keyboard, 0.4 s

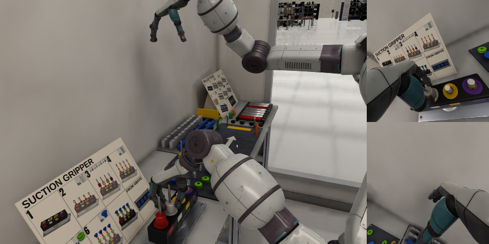R -69 87 1225, 0 100 0, -91 0 42, 119, tips 21 -14 152, 30 130 154, 6 130 155. L -65 560 733, 1 100 -2, 99 -1 -15, 22, tips 24 -36 153, 34 -79 155, 8 -77 154. Base. Camera 670, -1 36 93, 100 4 0

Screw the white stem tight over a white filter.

L> s1 e35 x17 thumb -2 0 0 index 0 1 -1
